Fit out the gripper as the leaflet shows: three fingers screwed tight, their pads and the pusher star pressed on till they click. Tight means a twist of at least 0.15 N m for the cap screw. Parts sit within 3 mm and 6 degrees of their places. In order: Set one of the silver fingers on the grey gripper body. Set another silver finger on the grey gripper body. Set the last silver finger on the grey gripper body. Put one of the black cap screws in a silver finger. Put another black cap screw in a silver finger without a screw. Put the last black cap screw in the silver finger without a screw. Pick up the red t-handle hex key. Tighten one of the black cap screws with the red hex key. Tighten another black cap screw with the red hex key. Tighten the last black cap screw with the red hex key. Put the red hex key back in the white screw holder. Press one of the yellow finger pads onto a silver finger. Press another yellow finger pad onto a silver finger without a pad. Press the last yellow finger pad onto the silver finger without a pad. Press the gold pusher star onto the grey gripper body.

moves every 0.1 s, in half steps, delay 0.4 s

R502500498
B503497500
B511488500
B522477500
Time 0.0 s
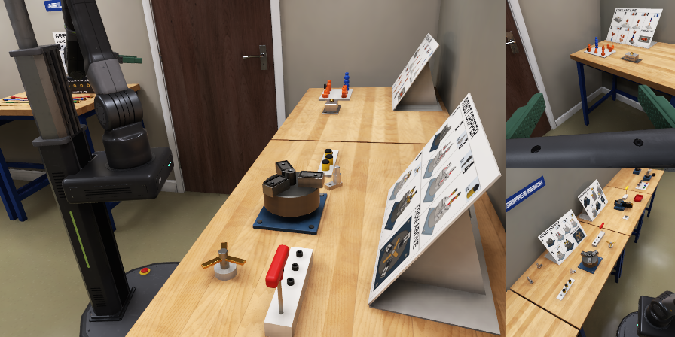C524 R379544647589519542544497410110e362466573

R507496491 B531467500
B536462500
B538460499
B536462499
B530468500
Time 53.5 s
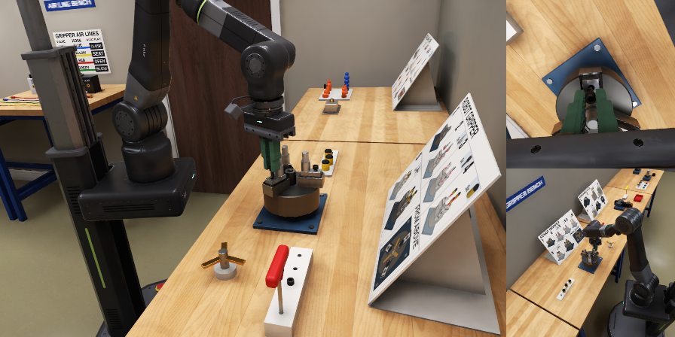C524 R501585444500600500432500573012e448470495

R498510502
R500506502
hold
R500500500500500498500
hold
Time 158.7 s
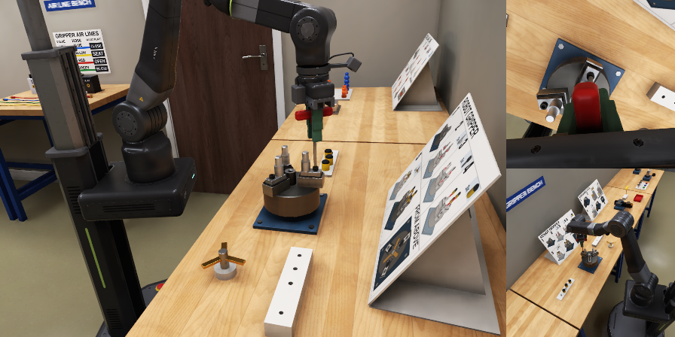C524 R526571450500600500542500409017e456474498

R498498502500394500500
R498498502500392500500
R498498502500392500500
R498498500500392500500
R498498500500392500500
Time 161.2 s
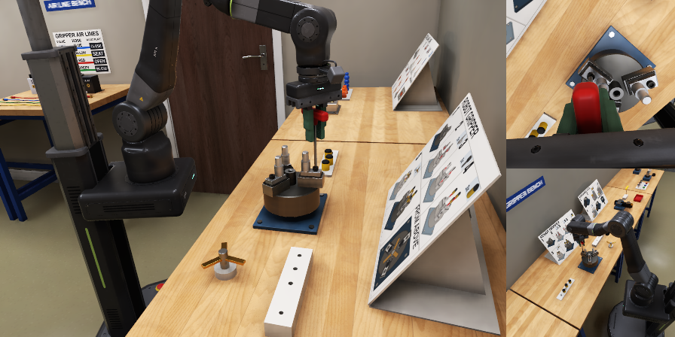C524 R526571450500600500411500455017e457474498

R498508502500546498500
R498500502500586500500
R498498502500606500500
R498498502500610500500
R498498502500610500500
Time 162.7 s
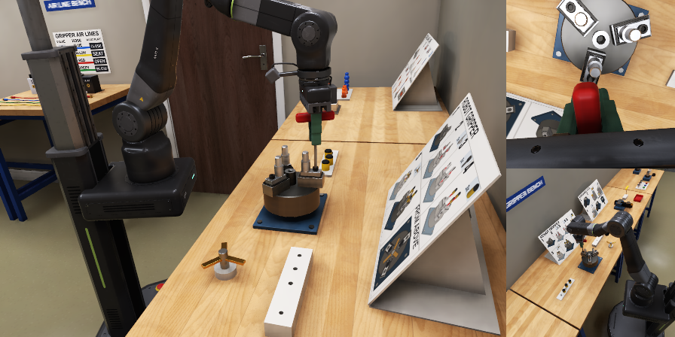C524 R526573450500600500516500599017e457474498

R496498501500610500500
R496498501500610500500
R496498501500610500500
R498498502500610500500
R498498502500610500500
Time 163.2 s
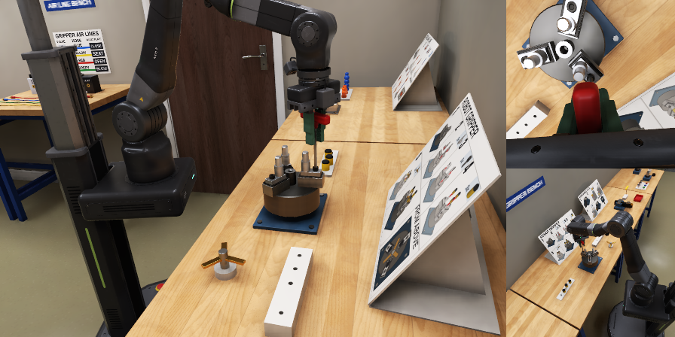C524 R526573450500600500593500537017e457474498

R498498502500610500500
R498498502500610500500
R498498502500608500500
R498498502500608500500
R498498502500610500500
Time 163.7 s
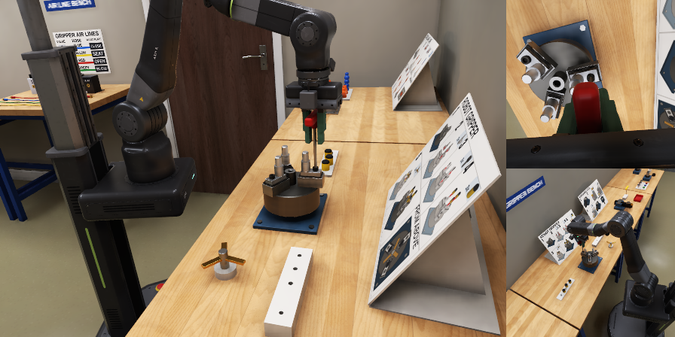C524 R526573450500600500579500438017e457474498

R498498502500602500500
R498498502500564500500
hold
R498498502500504502500
hold
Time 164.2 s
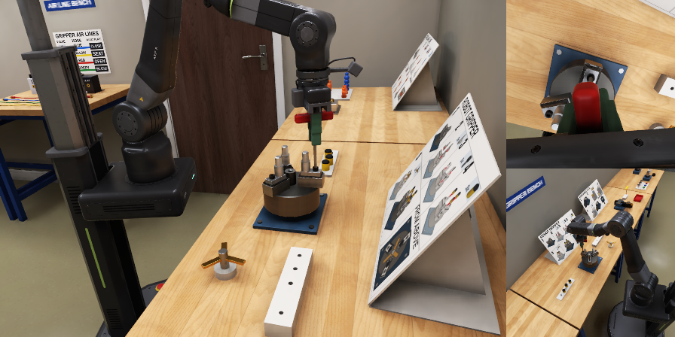C524 R526573450500600500490500401017e457474498

hold
hold
hold
hold
R496498501
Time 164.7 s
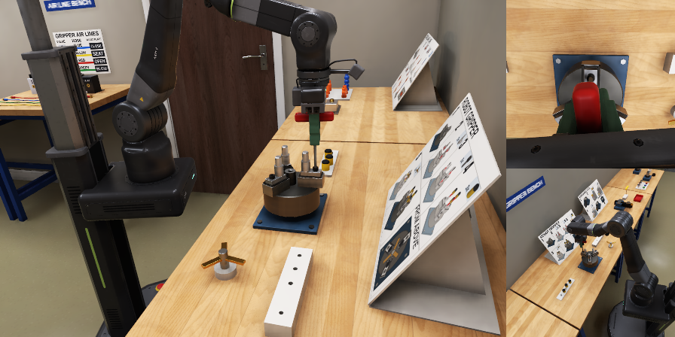C524 R526573450500600500480500402017e457474498

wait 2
R496492501500490500500
R496486501500472500500
R496486501500440502500
R498494502500410502500
R500498502500396500500
R498498502500392498500
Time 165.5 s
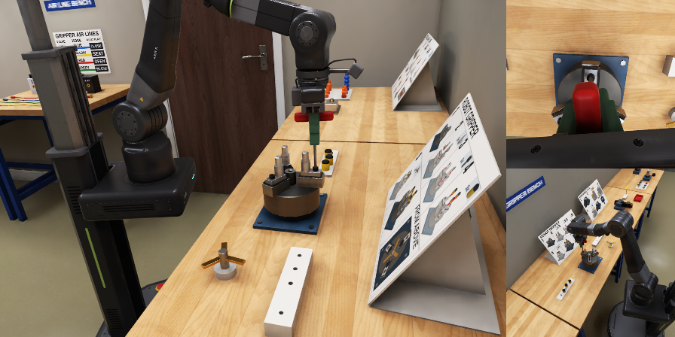C524 R526572450500600500489500401017e456474498

R498498502500392498500
R498498502500394500500
R498498502500394500500
R498498502500392500500
R498498502500392500500
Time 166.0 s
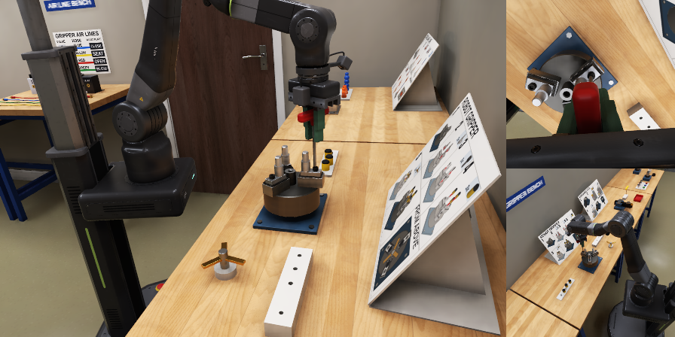C524 R525571450500600500574500433017e456474498

R498498502498392500500
R498498500498392500500
R498496502500394500500
R498498502500394500500
R498498502500392500500
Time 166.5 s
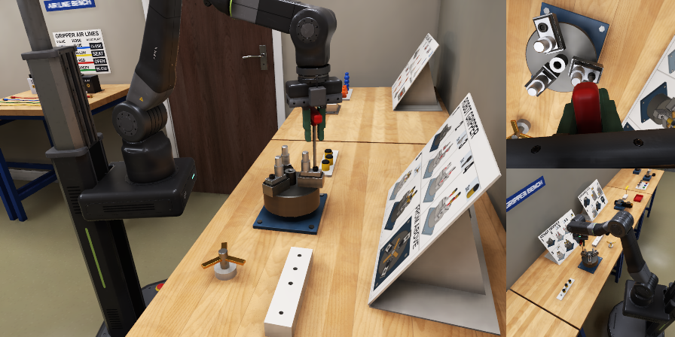C524 R526571450499600500596501528017e457474498

R498498502500392500500
R498498502500392500500
R498498502500392500500
R498498502500392498500
R498498502498394498500
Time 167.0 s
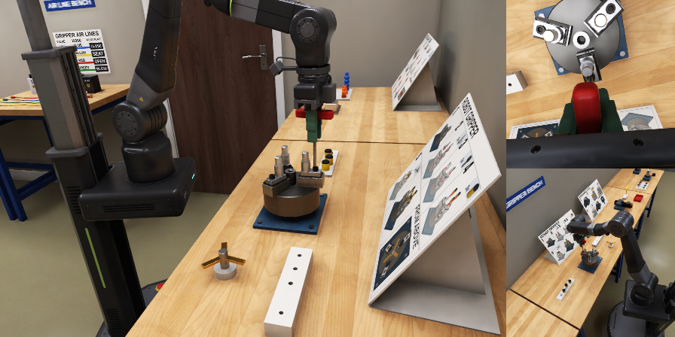C524 R526571450499600500527500596017e457474498

R498498502498394500500
R500498502500392500500
R500498502500392500500
R498496502498392500500
R498496502498392500500
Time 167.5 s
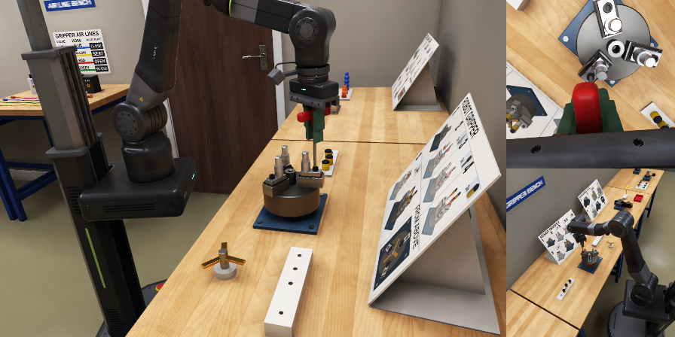C524 R526571450500600500433500574017e456474498

R498498502500392500500
R498500502500400500500
R498498502500438498500
R498496502500478498500
hold
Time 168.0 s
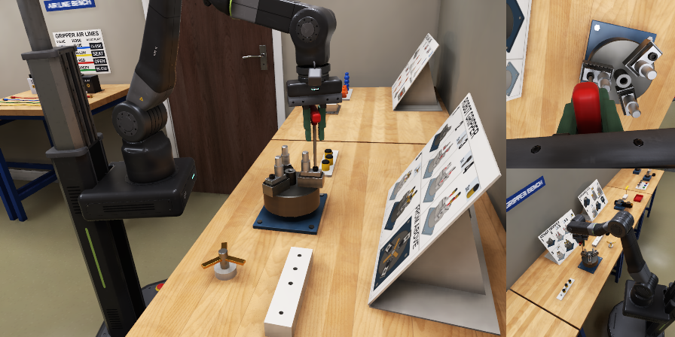C524 R526571450500600500402500481017e457474498

hold
hold
hold
R497506504
R497512504500506502500
R498508502500542502500
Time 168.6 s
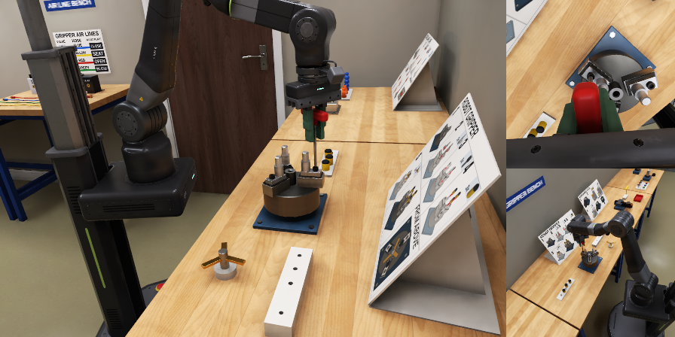C524 R526571450500600500411500455017e456474498

R498502502502582500500
R496498501502600500500
R498498502500602500500
R498498502500604500500
R498498502500604500500
R498498502502602500500
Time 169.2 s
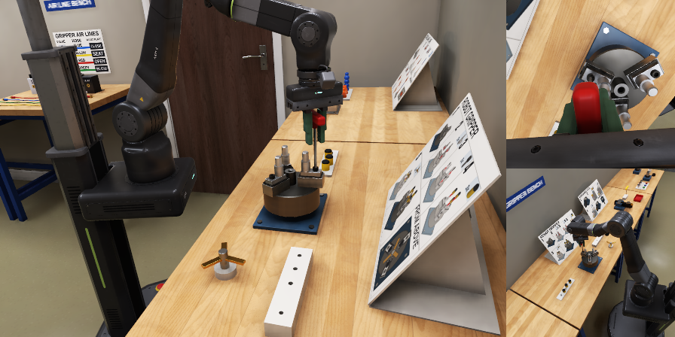C524 R526573450500600500400500495017e457474498

R498498502500602500500
R496498501500602500500
R496498501500602500500
R496498501502604500500
R498498502502604500500
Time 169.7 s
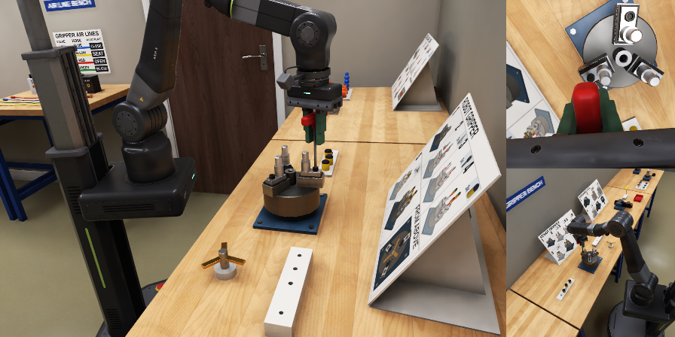C524 R526573450500600500439500579017e457474498

R498498502502602502500
R498500502500602502500
R496500501500602500500
R496500501500604500500
R496500501502604500500
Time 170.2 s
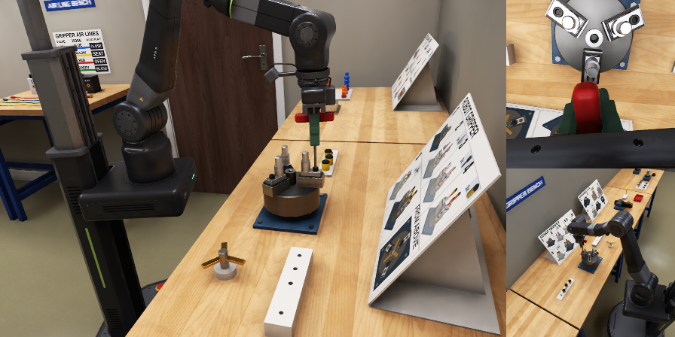C524 R526573450501600500532499595017e457474497

R498500502500602502500
R498500502500602502500
R498498502500598502500
R496498501500574500500
R496498501500548500500
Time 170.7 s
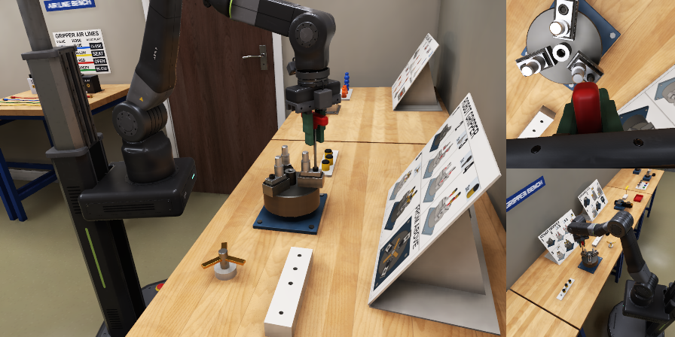C524 R526573450501600500596499527017e457474498

R496498501500538500500
R498498502500534502500
R498498502500534502500
R498498502500534500500
R496498501500534500500
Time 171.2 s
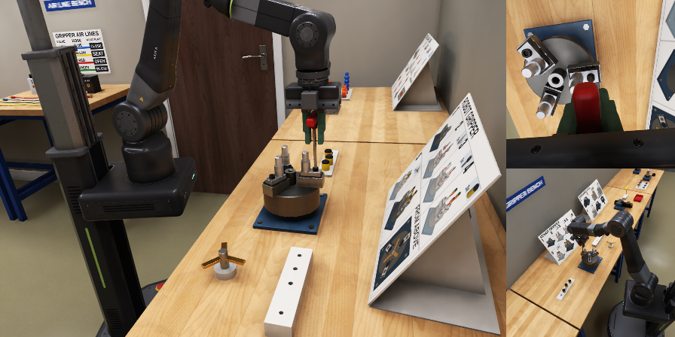C524 R526573450500600500591500459017e457474498

R496498501500534500500
R498498502500534500500
R498498502500534502500
R498498502500534502500
R496498501500540500500
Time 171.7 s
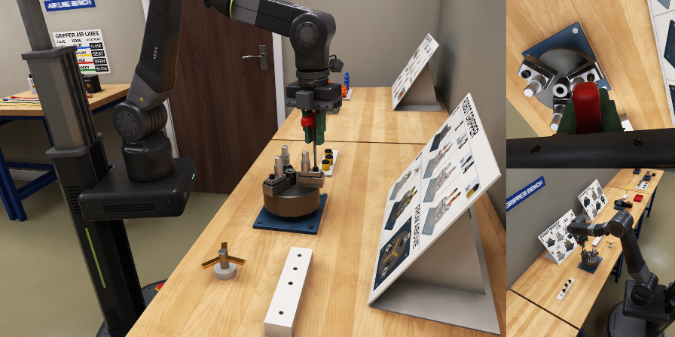C524 R526573450500600500573500432017e457474498

R496498501500564500500
R496498501502584500500
R496498501500562500500
hold
hold
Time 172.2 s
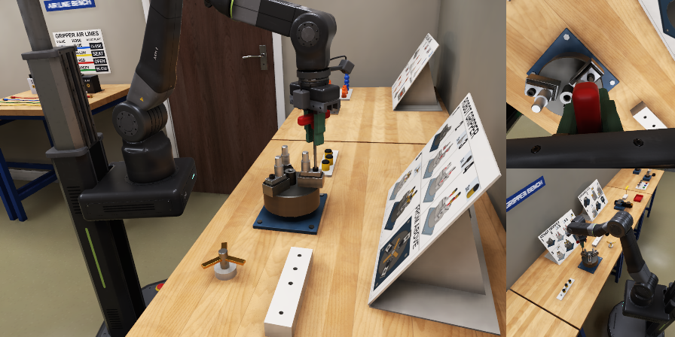C524 R526573450500600500546500411017e457474498

hold
R496498501500490498500
R496498501502478498500
R498488502502482500500
R498480500500490500500
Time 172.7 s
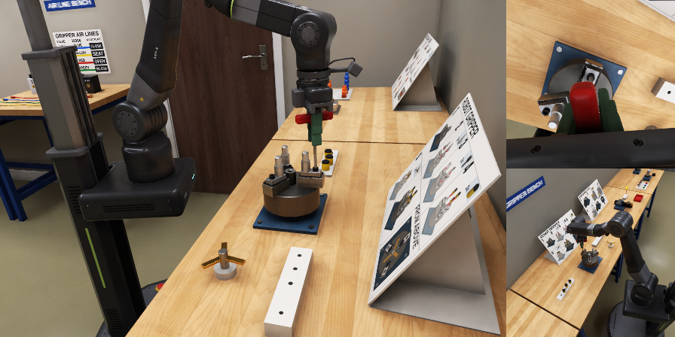C524 R526573450499600500514500401018e457474498

R493480489498480500500
R488490472500460500500
R484500453500432500500
R480508439500412500500
R477512432498404500500
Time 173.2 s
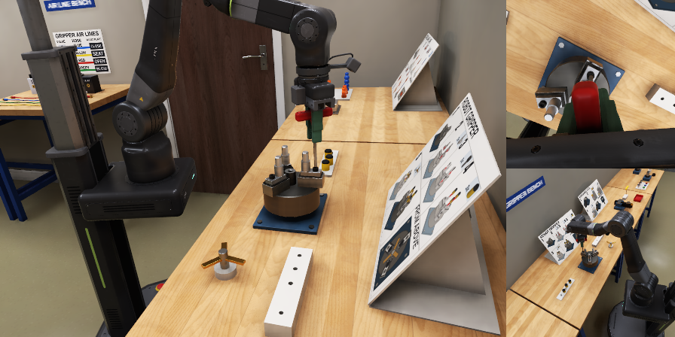C524 R525571449500600500531500405017e456473498

R475514430498400498500
R475516430500398500500
R475516430498398500500
R475518430498398500500
R475518432498398500500
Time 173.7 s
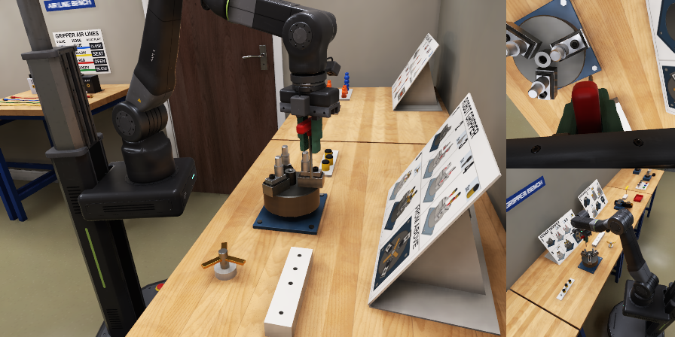C524 R520573433500600500589500455017e457476489

R475518432498398500500
R475516432498398500500
R475518432498400500500
R477518430498400500500
R477518430498398500500
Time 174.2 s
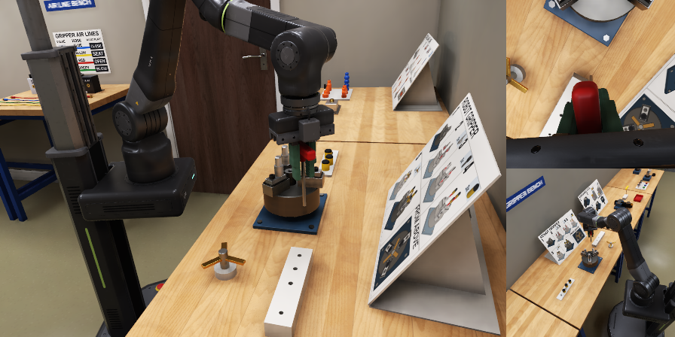C524 R514579413500600500588500548017e459482478

R475518430498398500500
R475518432498398500500
R475518432498398500500
R477518430498398500500
R477520430498398500500
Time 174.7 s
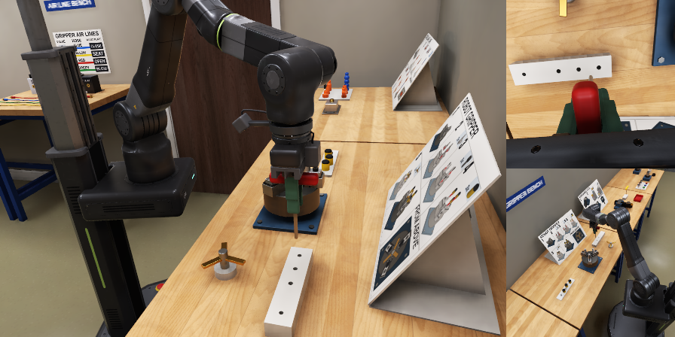C524 R508584393500600500512500599017e461490465

R477522432498400500500
R476522436498406500500
R481522449498424500500
R487520464498446500500
R492510483498470500500
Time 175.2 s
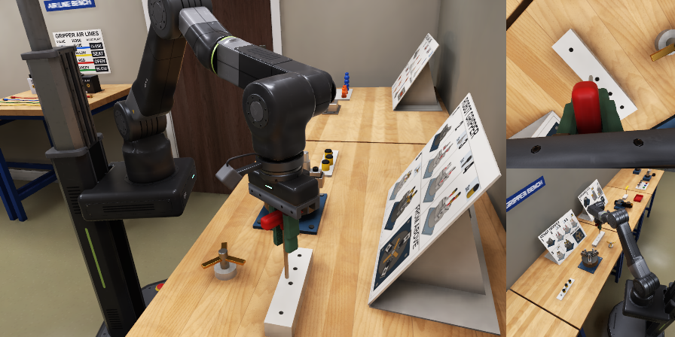C524 R502590374500600500426500567017e461501452

hold
hold
hold
hold
hold
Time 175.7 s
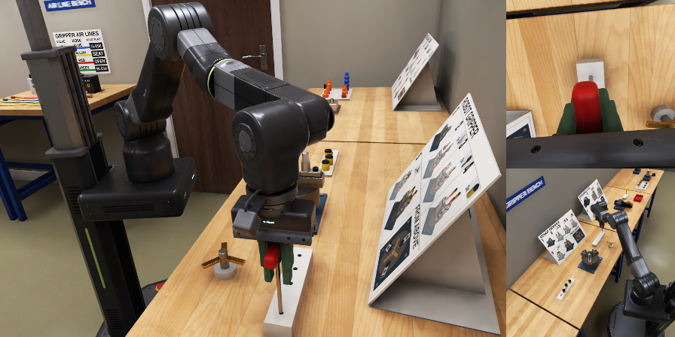C524 R499595365500600500404500529017e461508446

R500498502
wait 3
R499498504
R499500506502500498500
R499504506
R498508502
